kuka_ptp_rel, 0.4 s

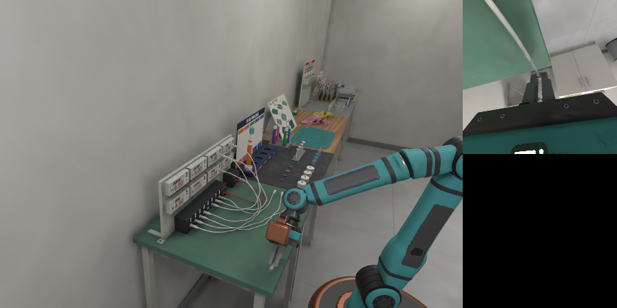R joints -7 -18 136 48 53 -90, 470 187 58, 22 63 -75, -94 33 0, 9. Base. Camera 470 1011 795, 18 -90 -39, -97 -22 5

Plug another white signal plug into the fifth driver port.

PTP_REL {A1 -0.04, A2 -2.09, A3 -6.57, A4 -14.25, A5 0.47, A6 24.49}
GRIP(0.0)
